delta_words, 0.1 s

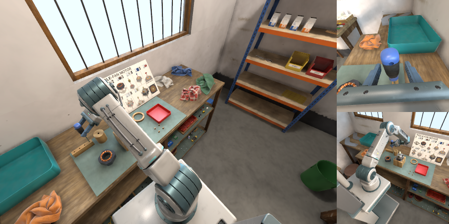R -480 622 438, -56 48 -67, -77 -1 64, 58. Base. Camera 781, 0 73 68, 100 0 0

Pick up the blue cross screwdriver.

R left 1 down 2 near 1 tipaway 13 ccw 1 tipright 11 B500500500
